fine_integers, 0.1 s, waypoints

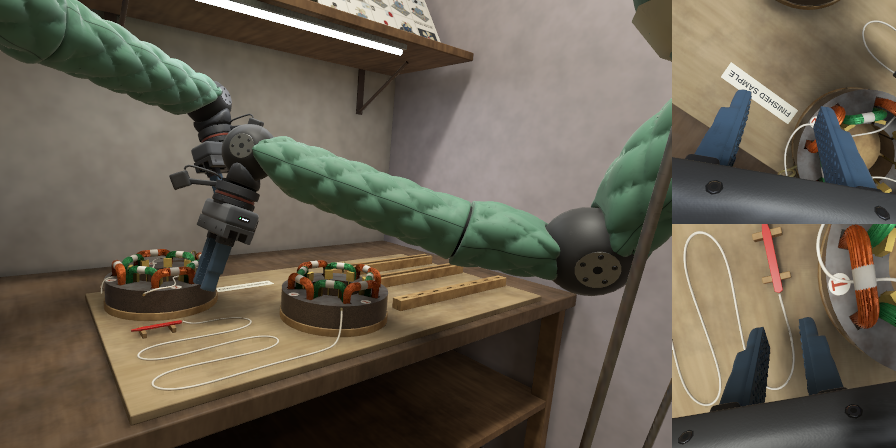R 626 322 922, -7 33 -94, 98 20 0, 24. L 782 245 1016, -30 -22 -93, -58 82 0, 50. Base. Camera -12 406 1115, 89 -42 -15, -42 -91 6
62585,32233,92162,-18056,-22164,-3088,2447,78202,24545,101617,8406,-26391,1707,4961,0,0,0

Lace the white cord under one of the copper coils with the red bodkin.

62248,33807,90653,-18413,-21832,-3254,2511,78174,24560,101596,8452,-26477,1600,4961,13,-8,-6
